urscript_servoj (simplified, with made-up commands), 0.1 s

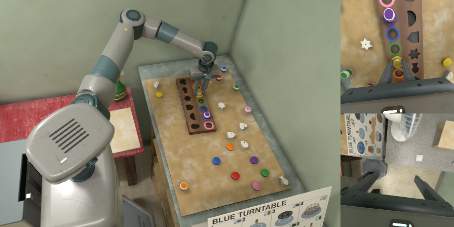R joints 14 134 11 97 138 -106 13, 344 -494 1341, 0 0 -100, 0 -100 0, 128. L joints 111 64 -121 98 -82 77 -63, 577 473 911, 0 0 -100, -100 7 0, 29. Torso joints 667. Base. Camera 167 -302 1888, 19 56 -81, 97 -24 6
right: servoj([0.2463, 2.3335, 0.1879, 1.6953, 2.4069, -1.8585, 0.2295])
right: rq_move(0)
left: servoj([1.9391, 1.1163, -2.1147, 1.7078, -1.4394, 1.3416, -1.1072])
left: rq_move(198)
set_torso([0.667])
set_base([0.000, 0.000, 0.0000])

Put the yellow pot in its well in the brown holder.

left: servoj([1.9410, 1.1167, -2.1142, 1.7086, -1.4380, 1.3444, -1.1070])
left: rq_move(168)
set_base([0.000, 0.000, -0.0001])
